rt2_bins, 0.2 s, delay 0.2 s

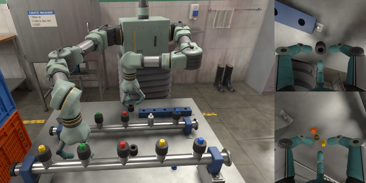R 618 -376 51, 0 1 -100, -16 99 1, 43, tips 0 -30 132, 25 14 133, -25 15 133. L 317 -141 42, 0 0 -100, 67 -74 0, 48, tips 0 32 133, 27 -16 133, -28 -16 133. Base. Camera 1083 -260 549, -86 17 -49, 21 98 -1

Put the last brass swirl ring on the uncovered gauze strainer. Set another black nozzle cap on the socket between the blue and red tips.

0 128 128 128 128 128 129 179 128 128 128 128 128 128 128 128 128 128 128 128 128 128 128 168 128 128 128 128 128 128 128 128 128 128 128 128
